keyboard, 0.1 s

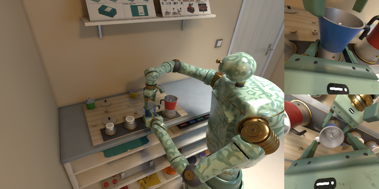R 56 617 866, 0 100 0, -47 0 -88, 98. L 56 718 863, -20 31 93, 98 0 21, 75. Base. Camera 1637, 0 53 85, 100 0 0

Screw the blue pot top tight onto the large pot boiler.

R> f3 q12 L> x14
